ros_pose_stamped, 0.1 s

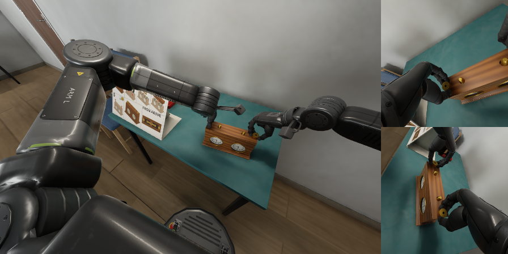R 489 -86 918, 0 -1 -100, 55 84 -1, 17, tips 15 30 124, 24 62 125, 5 62 124, -10 40 59, -21 40 53. L 486 111 919, 0 0 -100, -99 -15 0, 17, tips 15 -30 124, 24 -62 125, 6 -63 125, -10 -40 60, -21 -40 54. Base. Camera 100 31 1346, 59 27 -76, 39 -92 -3
right_pose: {position: {x: 0.4887, y: -0.0856, z: 0.9184}, orientation: {x: 0.286, y: 0.958, z: -0.004, w: 0.002}}
right_gripper: {position: 0.0167}
right_thumb: {thumb_x: 0.0147, thumb_y: 0.0304, thumb_z: 0.1237}
right_index: {index_x: 0.0244, index_y: 0.0619, index_z: 0.1254}
right_middle: {middle_x: 0.0055, middle_y: 0.0623, middle_z: 0.1244}
right_ring: {ring_x: -0.0097, ring_y: 0.0397, ring_z: 0.0594}
right_little: {little_x: -0.0210, little_y: 0.0395, little_z: 0.0534}
left_pose: {position: {x: 0.4863, y: 0.1109, z: 0.9188}, orientation: {x: 0.757, y: -0.653, z: -0.002, w: 0.000}}
left_gripper: {position: 0.0173}
left_thumb: {thumb_x: 0.0152, thumb_y: -0.0303, thumb_z: 0.1239}
left_index: {index_x: 0.0240, index_y: -0.0624, index_z: 0.1255}
left_middle: {middle_x: 0.0062, middle_y: -0.0627, middle_z: 0.1246}
left_ring: {ring_x: -0.0096, ring_y: -0.0403, ring_z: 0.0597}
left_little: {little_x: -0.0210, little_y: -0.0398, little_z: 0.0541}
base: {forward: 0.0000, left: 0.0000, turn_left: 0.000}

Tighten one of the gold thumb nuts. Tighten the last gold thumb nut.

right_pose: {position: {x: 0.4893, y: -0.0848, z: 0.9192}, orientation: {x: 0.440, y: 0.898, z: -0.004, w: 0.001}}
right_gripper: {position: 0.0018}
right_thumb: {thumb_x: 0.0175, thumb_y: 0.0500, thumb_z: 0.1169}
right_index: {index_x: 0.0221, index_y: 0.0502, index_z: 0.1215}
right_middle: {middle_x: 0.0055, middle_y: 0.0535, middle_z: 0.1214}
right_ring: {ring_x: -0.0098, ring_y: 0.0408, ring_z: 0.0573}
right_little: {little_x: -0.0206, little_y: 0.0397, little_z: 0.0526}
left_pose: {position: {x: 0.4861, y: 0.1112, z: 0.9196}, orientation: {x: 0.643, y: -0.766, z: 0.002, w: 0.003}}
left_gripper: {position: 0.0026}
left_thumb: {thumb_x: 0.0162, thumb_y: -0.0503, thumb_z: 0.1169}
left_index: {index_x: 0.0220, index_y: -0.0514, index_z: 0.1214}
left_middle: {middle_x: 0.0062, middle_y: -0.0537, middle_z: 0.1206}
left_ring: {ring_x: -0.0096, ring_y: -0.0413, ring_z: 0.0567}
left_little: {little_x: -0.0210, little_y: -0.0408, little_z: 0.0521}
